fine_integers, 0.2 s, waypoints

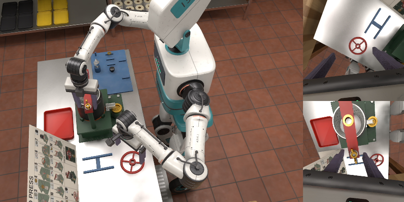R 490 68 275, 0 0 -100, -95 32 0, 63. L 340 300 205, 0 0 -100, 62 -79 0, 128. Base. Camera 387 879 1409, -13 -56 -82, -98 22 1
48983,6809,27452,-18295,25505,-3,6308,33964,30021,20478,-29687,-10216,33,12800,0,0,0

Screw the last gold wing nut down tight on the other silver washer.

48889,6876,27443,-24325,19833,9,6308,33987,29998,20454,-29578,-10416,-45,12800,2,2,0
